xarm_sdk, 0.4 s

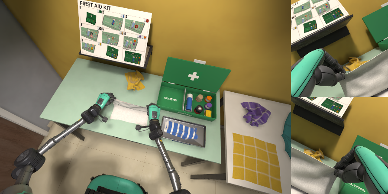R 690 -115 132, 58 31 -75, 78 5 62, 0, tips 15 43 124, 23 51 126, 4 48 126, -13 47 121, -28 49 109. L 690 129 134, 58 -30 -76, -78 5 -62, 0, tips 14 -41 125, 22 -50 126, 4 -48 126, -13 -47 122, -28 -49 109. Base. Camera 271 -148 1019, 48 7 -87, 23 -97 5
right.set_servo_cartesian([690.2, -115.0, 132.1, 140.6, -12.6, 103.8])
right.set_gripper_position(0)
right.move_thumb(14.7, 42.6, 124.4)
right.move_index(22.5, 50.5, 125.8)
right.move_middle(4.2, 48.5, 126.3)
right.move_ring(-12.6, 47.1, 121.4)
right.move_little(-27.6, 49.2, 109.4)
left.set_servo_cartesian([690.0, 128.7, 134.4, -140.5, -11.6, -103.4])
left.set_gripper_position(0)
left.move_thumb(13.9, -40.8, 124.9)
left.move_index(21.9, -50.1, 125.6)
left.move_middle(4.0, -48.5, 126.4)
left.move_ring(-12.8, -47.1, 121.7)
left.move_little(-28.0, -49.2, 109.4)
base.move(0.0, 0.0, 0.0)

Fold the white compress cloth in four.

right.set_servo_cartesian([727.4, -115.3, 133.0, 142.2, -12.9, 103.4])
right.set_gripper_position(1)
right.move_thumb(15.7, 54.7, 119.5)
right.move_index(20.4, 40.5, 122.0)
right.move_middle(4.4, 42.9, 123.8)
right.move_ring(-12.6, 47.3, 121.1)
right.move_little(-27.7, 49.4, 109.3)
left.set_servo_cartesian([727.3, 128.4, 134.7, -142.1, -12.3, -103.1])
left.move_thumb(15.8, -55.5, 120.0)
left.move_index(20.6, -40.6, 121.7)
left.move_middle(3.9, -43.4, 123.4)
left.move_ring(-12.7, -47.6, 121.7)
left.move_little(-27.9, -49.1, 109.4)
